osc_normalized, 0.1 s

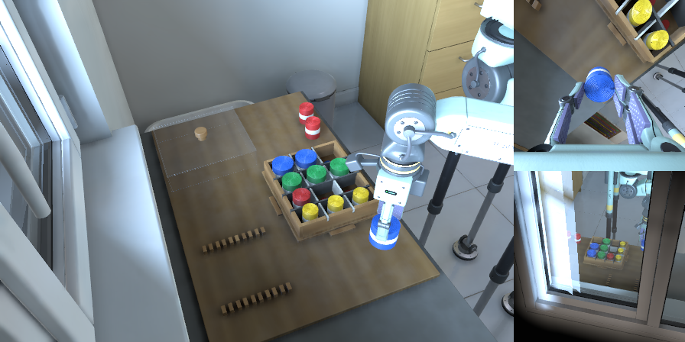R 584 152 142, 0 0 -100, -74 -67 0, 48. Base. Camera 950 540 781, -22 -68 -70, -93 37 -7

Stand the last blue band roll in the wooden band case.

[-0.020, -0.136, 0.006, 0.000, 0.000, 0.000, 0.33, 0.000, 0.000, 0.000]
